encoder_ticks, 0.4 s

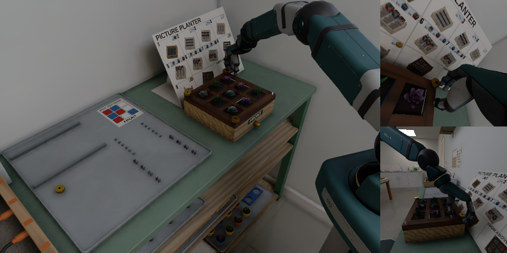R joints 92 70 51 21 -8, 41 -770 106, -9 -1 -100, 8 -100 1, 31, tips 15 25 124, 24 74 126, 6 69 125. Torso joints 701. Base. Camera 502 236 730, -20 -73 -65, -96 27 -1
3097,2849,2623,2293,1953,31,15,25,124,24,74,126,6,69,125,701,0,0,2048

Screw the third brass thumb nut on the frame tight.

3075,2923,2472,2373,1953,30,15,25,124,24,69,125,6,70,125,701,0,0,2047
